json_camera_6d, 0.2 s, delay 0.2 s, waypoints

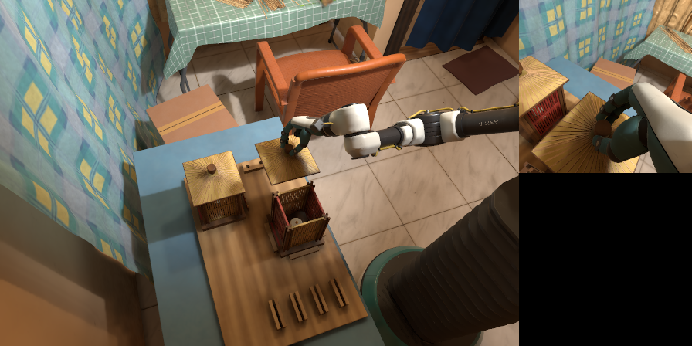R 87 -74 1015, -39 67 63, -54 -72 43, 18, tips 15 29 124, 24 62 125, 6 64 126, -10 41 57, -21 41 52. Base. Camera 1100, 1 -53 -85
{"arm": {"position": [0.087, -0.074, 1.015], "rotation": [-0.743, 0.173, -0.646, -0.544, -0.719, 0.433], "gripper": 0.018, "thumb": [0.015, 0.029, 0.124], "index": [0.024, 0.062, 0.125], "middle": [0.006, 0.064, 0.126], "ring": [-0.010, 0.041, 0.057], "little": [-0.021, 0.041, 0.052]}, "base": [0.000, 0.000, 0.000]}

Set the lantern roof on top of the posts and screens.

{"arm": {"position": [0.101, -0.054, 0.919], "rotation": [-0.743, 0.174, -0.646, -0.545, -0.718, 0.433], "gripper": 0.004, "thumb": [0.016, 0.046, 0.120], "index": [0.023, 0.055, 0.123], "middle": [0.006, 0.055, 0.122], "ring": [-0.010, 0.042, 0.056], "little": [-0.021, 0.042, 0.051]}, "base": [0.000, 0.001, -0.001]}
